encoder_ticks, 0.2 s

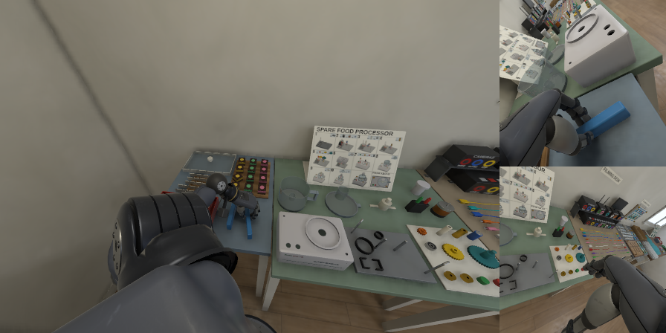R joints 82 41 -60 113 -121 100 -120, 542 -154 352, 0 0 -100, 100 0 0, 96, tips 15 -12 123, 21 106 124, 4 106 125, -13 107 122, -28 104 102. L joints -29 24 34 123 61 -78 -42, 318 383 46, 0 0 -100, -87 50 0, 14, tips 15 -32 124, 24 -61 125, 6 -61 125, -10 -40 62, -21 -39 56. Torso joints 761. Base. Head 54 41. Camera 99 68 660, 44 61 -66, 81 -59 0
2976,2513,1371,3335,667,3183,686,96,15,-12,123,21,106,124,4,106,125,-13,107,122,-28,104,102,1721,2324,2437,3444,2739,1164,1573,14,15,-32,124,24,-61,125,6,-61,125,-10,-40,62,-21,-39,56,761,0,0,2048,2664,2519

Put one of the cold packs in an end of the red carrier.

2976,2513,1371,3335,667,3183,686,96,15,-12,123,21,106,124,4,106,125,-13,107,122,-28,104,102,1721,2324,2437,3444,2739,1164,1573,0,17,-46,120,23,-54,123,6,-53,122,-10,-40,60,-21,-39,54,761,0,0,2048,2664,2519
